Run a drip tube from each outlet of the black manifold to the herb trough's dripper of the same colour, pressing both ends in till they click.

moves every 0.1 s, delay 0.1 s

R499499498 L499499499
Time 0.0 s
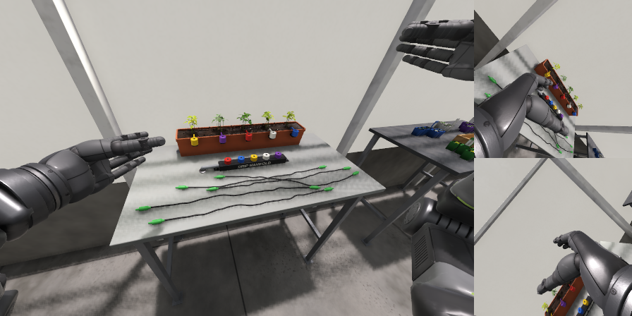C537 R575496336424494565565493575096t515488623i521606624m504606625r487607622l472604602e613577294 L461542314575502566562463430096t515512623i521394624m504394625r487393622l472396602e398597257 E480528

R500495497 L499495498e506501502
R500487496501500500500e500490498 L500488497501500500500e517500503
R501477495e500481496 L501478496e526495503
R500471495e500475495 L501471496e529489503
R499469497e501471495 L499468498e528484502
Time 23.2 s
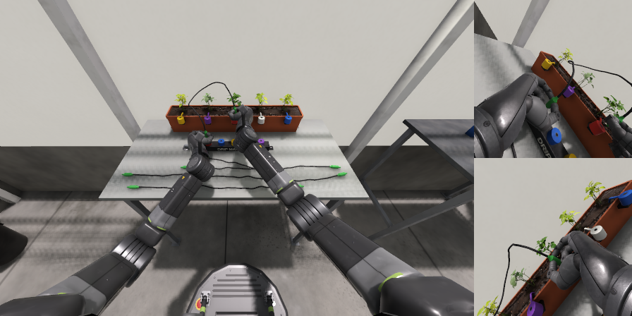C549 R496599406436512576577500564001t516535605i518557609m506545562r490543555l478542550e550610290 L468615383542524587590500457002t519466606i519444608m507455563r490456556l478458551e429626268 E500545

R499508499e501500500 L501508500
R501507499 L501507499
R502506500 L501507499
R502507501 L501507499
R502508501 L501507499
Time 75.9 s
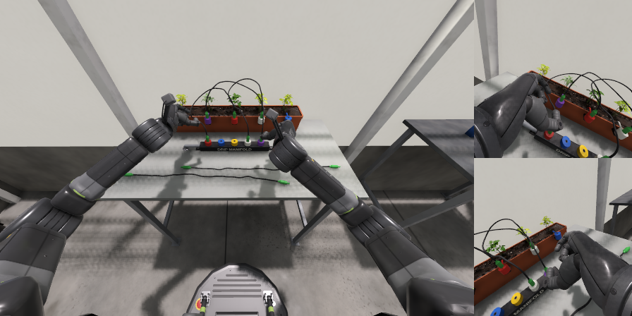C549 R532594363462566565577483562024t516519606i516574607m506543574r490540566l479539559e591607282 L455589374558560555559516421025t516481607i516426607m506457574r490460566l478461560e388591278 E500545

R508486476487492484500 L464493468491508518500
R508491476487492485500 L460497471492508518500e465465472
R509493476487492485500 L457500472492508519500e468464470
R510496476487493484500 L454502474491508519500
R510499477487493484500 L453503475491508518500
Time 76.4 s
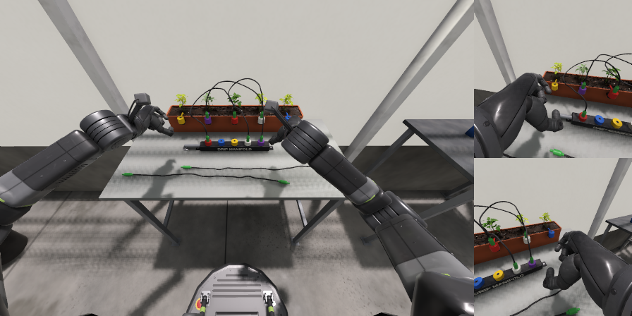C549 R536591352473584547565480574024t516519606i516574607m506543574r490540566l479539559e595599287 L437589362545580541544520412025t516481607i516426607m506457574r490460566l478461560e373575265 E500545

R510503477487492484500 L452505477491508518500
R510505478487492485500e508485504 L453508478491508518500
R509508479487492485500e512478505 L456511479492508519500
R508510481487493484500e518465508 L458514480492508519500
R508515483487493484500e518462507 L461518482491508519500
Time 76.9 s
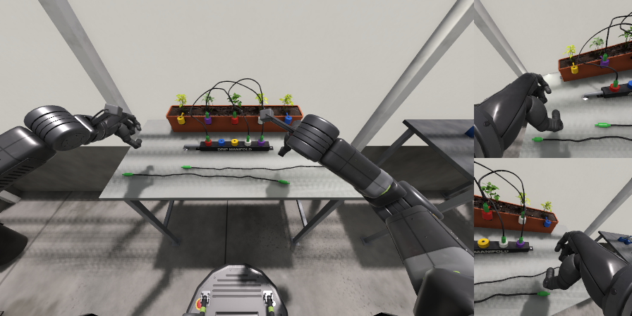C549 R541595342492596525549482585024t516519606i516574607m506543574r490540566l479539559e600589290 L414594351522594524526518405025t516481607i516426607m506457574r490460566l478461560e365565251 E500545

R508519485487493484500e514467506 L463521484491507518500
R507525487486492485500e508480503 L466527487491507519500
R506530489487492485500e502490503 L470531489492508519500
R505536492487492485500e499492504 L473536492492508519500
R504541494487492485500e497490506 L477540493492508518500
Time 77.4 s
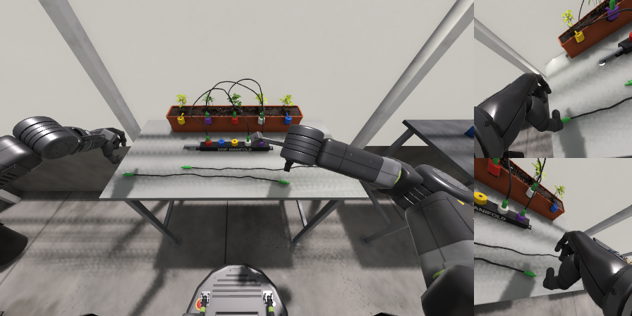C549 R545608335516599504534490593024t516519606i516574607m506543574r490540566l479539559e604579292 L397608345494599509509510401025t516481607i516426607m506457574r490460566l478461560e364562246 E500545

R503541496489493486500e495487508 L483541495492507516500
R502540496490494488500e493487509 L488540496493506515500
R502533498493496491500e493493508 L493533498495504511500
R501526499495497494500 L498525499497503508500
R501515499497498497500 L500514499
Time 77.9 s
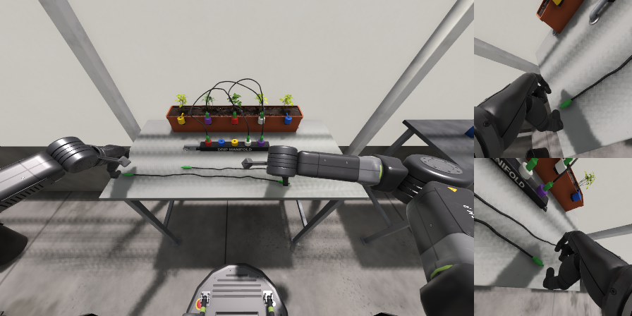C549 R546625333534594492525499597024t516519606i516574607m506543574r490540566l479539559e601575295 L390625343474597501499501400025t516481607i516426607m506457574r490460566l478461560e365567249 E500545

hold
hold
hold
hold
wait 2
R501500500
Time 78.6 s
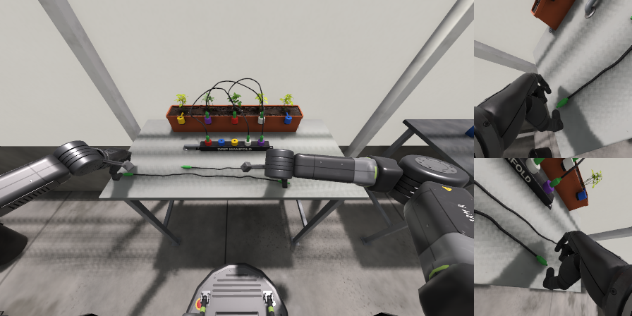C549 R546626333535593491524500597024t516519606i516574607m506543574r490540566l479539559e600576295 L390627343473596501499500400025t516481607i516426607m506457574r490460566l478461560e365568249 E500545

hold
hold
R501500499 L502499500
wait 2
R502508499t501504500i501495500 L501507499500500501500t500496500i500505501
R502517498 L501515499
R502522498i501495500 L501520499i501505500
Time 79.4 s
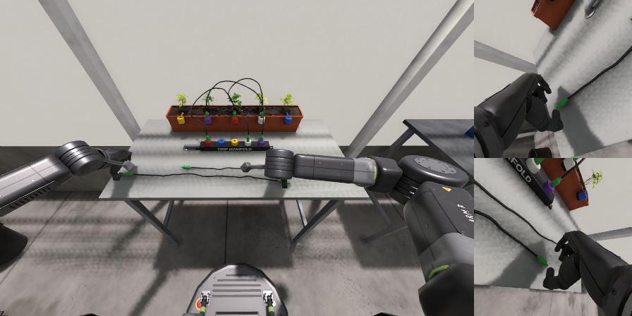C549 R546628333535593491524500597021t517521606i517572607m506543574r490540566l479539559e600577295 L390629343472596501498500400022t516479607i517428608m506457574r490460566l478461560e366569250 E500545

R501519499i500495500 L501518500i501506500
R501515499t500503500i500495500 L501514500t501498500i501506500
R501511499t500503500i500495500 L501510499t501497500i501505500
Rt500504500i500495500 L501505499t501496500i501506500
Ri501495500 Lt500496500i500506500
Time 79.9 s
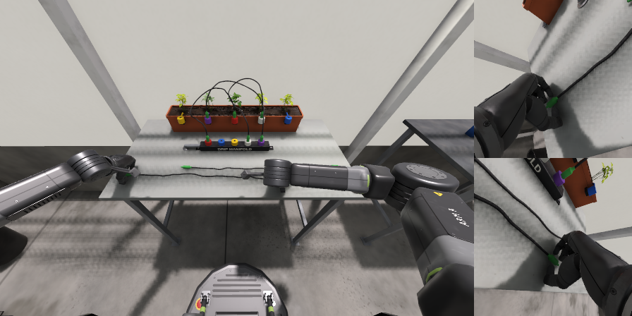C549 R546636333535593491524500597013t517526606i518564607m506543574r490540566l479539559e600581294 L390636343472596501499500400013t517475607i518437608m506457574r490460566l478461560e366571251 E500545

Rt500504500 Lt500496500i500505500
R501501499500501500500t500504500i500496501 Lt500496500i500505500
Rt500504500i500496501 Lt500496500i500505500
Rt500504500i500496501 Lt500496499i500505500
Rt501504500i501496501 Lt501494497i501505497r500500499l500500499
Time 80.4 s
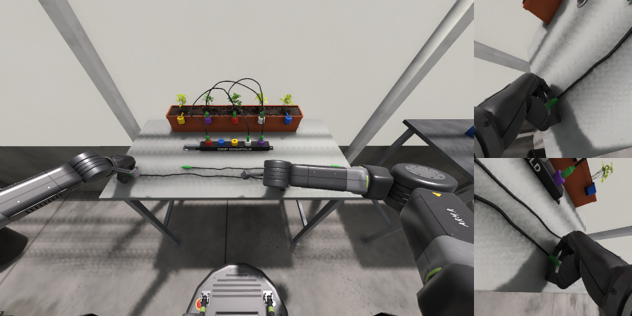C549 R546636333535593492525499597004t517531607i518559607m506543574r490540566l479539559e600581294 L390636343472596501499501400004t517469607i518443608m506457574r490460566l478461560e366571251 E500545

Rt501505497i501495497 Lt503481489i504517488m500500498r500500497l501500498
Rt503518489i504483488m500500497r500500498l500500498 Lt505471479i507526477m500500497l501500497
Rt504528479i506474478r500500497 Lt505470477i508528473m500500497r500500497
Rt505530477i507472475m500500497r500500497l501500497 Lt504469477i508530472m500500497r500500497l501499497
Rt505530478i508471475m500500497r500500497 Lt504470479i508530473m500500497r500500497
